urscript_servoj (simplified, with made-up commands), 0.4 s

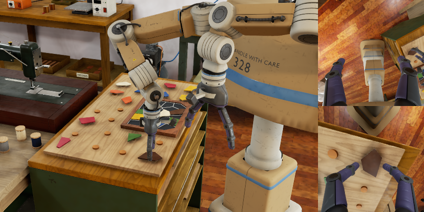R joints 72 51 -107 123 -69 -26 118, 249 -308 45, 0 0 -100, 76 65 0, 58, tips 0 -37 146, 0 37 147. L joints 121 -7 -104 88 -73 31 -84, 346 18 304, 0 0 -100, 0 -100 0, 126, tips 0 75 146, 0 -74 147. Torso joints 630. Base. Camera 1090 588 853, -62 -64 -45, -72 69 1
right: servoj([1.2540, 0.8939, -1.8640, 2.1402, -1.2071, -0.4603, 2.0566])
right: rq_move(138)
right: set_thumb([0.000, -0.037, 0.146])
right: set_index([0.000, 0.037, 0.147])
left: servoj([2.1163, -0.1234, -1.8204, 1.5281, -1.2721, 0.5496, -1.4747])
left: rq_move(0)
left: set_thumb([0.000, 0.075, 0.146])
left: set_index([0.000, -0.074, 0.147])
set_torso([0.630])
set_base([0.000, 0.000, 0.0000])

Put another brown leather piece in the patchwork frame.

right: servoj([1.2116, 0.8839, -1.8708, 2.0973, -1.1653, -0.4890, 2.0129])
right: rq_move(139)
right: set_thumb([0.000, -0.038, 0.146])
right: set_index([0.000, 0.038, 0.147])
set_base([0.000, 0.000, -0.0004])
